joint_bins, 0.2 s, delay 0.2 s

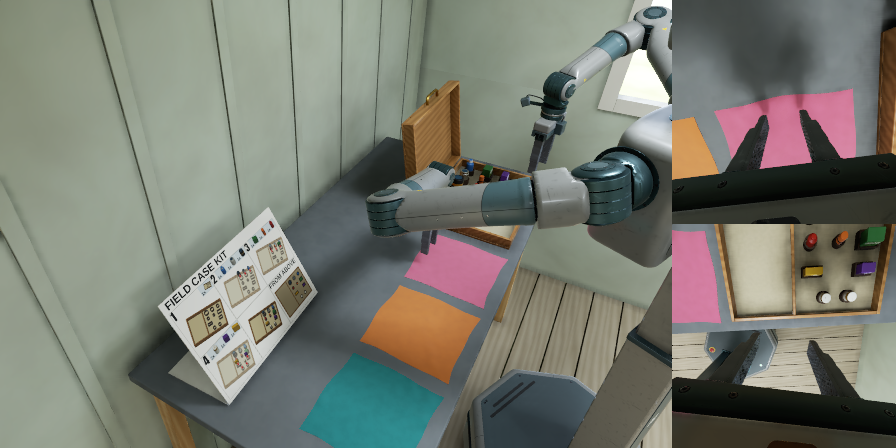R joints 114 41 -121 132 -86 68 -107, 453 -194 248, 0 -1 -100, 21 -98 1, 75. L joints 68 40 -93 110 68 -80 94, 525 187 49, 0 0 -100, 37 -93 0, 49. Torso joints 796. Base. Camera -271 1130 1045, 64 -47 -61, -59 -81 0

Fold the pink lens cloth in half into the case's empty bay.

120 106 129 126 120 123 147 137 128 128 128 128 128 128 128 98 128 128 128 128
